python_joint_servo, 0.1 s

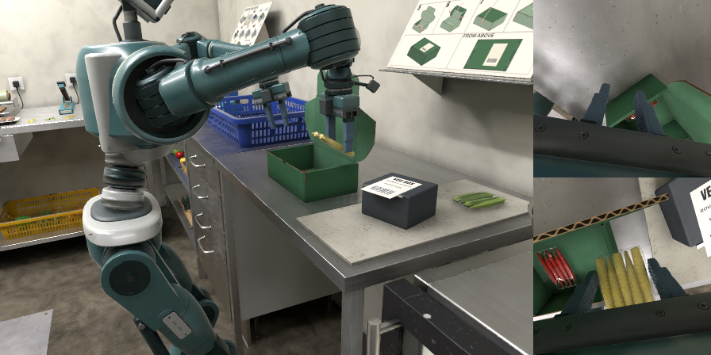R joints 112 38 -110 102 -75 81 -119, 462 -165 145, 2 -1 -100, -4 -100 1, 70. L joints 111 50 -109 113 -82 70 -75, 449 170 137, 16 -17 -97, 67 -70 23, 35. Torso joints 429. Base. Camera -61 -1003 402, 34 88 -33, 92 -38 -4
right.servo_j([1.958, 0.670, -1.921, 1.773, -1.316, 1.417, -2.074])
right.gripper.move(0.070)
left.servo_j([1.936, 0.873, -1.896, 1.980, -1.433, 1.217, -1.307])
left.gripper.move(0.035)
torso.move(0.429)
base.move(0.000, 0.000, 0.000)

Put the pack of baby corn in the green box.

right.servo_j([1.939, 0.515, -1.890, 1.718, -1.265, 1.405, -1.946])
right.gripper.move(0.068)
left.servo_j([1.936, 0.873, -1.896, 1.979, -1.431, 1.218, -1.308])
